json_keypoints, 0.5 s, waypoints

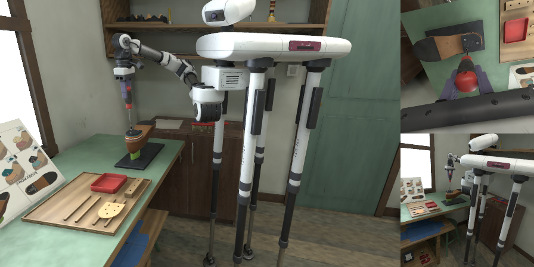R 564 -187 329, 1 -1 -100, 43 90 -1, 31. Base. Camera 567 874 521, -30 -89 -35, -95 31 2
{"arm": {"points": [562.9, -185.5, 449.3, 552.5, -210.2, 329.5, 574.5, -163.7, 329.0]}, "base": [0.0, 0.0, 0.000]}

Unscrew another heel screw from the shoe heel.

{"arm": {"points": [563.7, -183.0, 449.2, 568.9, -203.9, 329.4, 559.5, -163.3, 329.1]}, "base": [-0.1, 0.0, 0.000]}
